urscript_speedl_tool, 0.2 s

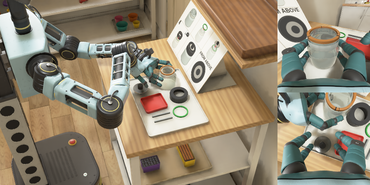R -30 1142 1282, 35 90 27, 60 0 -80, 59, tips 19 -39 132, 19 37 131, -19 37 131, -19 -37 131. L 71 1174 1318, 70 20 -68, -70 0 -72, 66, tips 19 40 131, 19 -42 131, -19 -45 131, -19 43 131. Camera 1222, -3 69 72, 100 5 0

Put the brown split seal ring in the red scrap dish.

speedl(in_tool([0.116, 0.050, -0.041, 0.02, 0.00, -0.04]), a=5) # right
rq_move(80) # right
set_thumb([0.000, 0.000, 0.000]) # right
set_index([0.000, 0.000, 0.000]) # right
set_middle([0.000, 0.000, 0.000]) # right
set_ring([0.000, 0.000, 0.000]) # right
speedl(in_tool([0.000, 0.000, 0.000, 0.00, 0.00, 0.00]), a=5) # left
rq_move(138) # left
set_thumb([0.000, 0.000, 0.000]) # left
set_index([0.000, 0.000, 0.000]) # left
set_middle([0.000, 0.000, 0.000]) # left
set_ring([0.000, 0.000, 0.000]) # left
